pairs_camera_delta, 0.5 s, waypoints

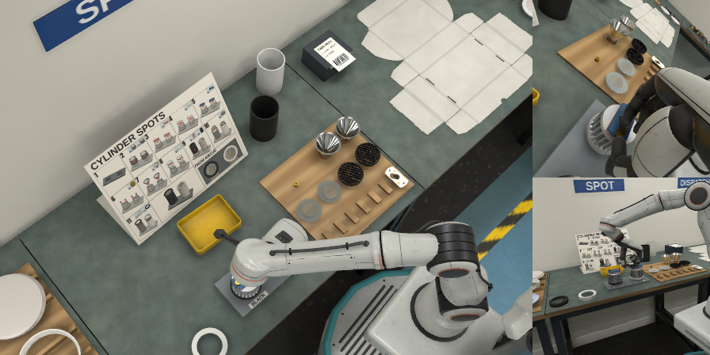R 31 196 1563, -4 44 90, 66 -66 36, 7, tips 24 46 155, 25 87 156, 9 62 105, -14 57 94, -30 55 85. Base. Camera 1566, 4 -45 -89

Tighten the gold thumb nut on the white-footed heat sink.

position x=+1 y=-5 z=-5 rotation rx=+0.6 ry=-12.0 rz=-23.8 grip=-1 thumb thumb_x=+0 thumb_y=+0 thumb_z=+0 index index_x=-1 index_y=-1 index_z=+0 middle middle_x=+0 middle_y=+1 middle_z=+0 ring ring_x=+0 ring_y=+0 ring_z=+0 little little_x=+0 little_y=+0 little_z=+0
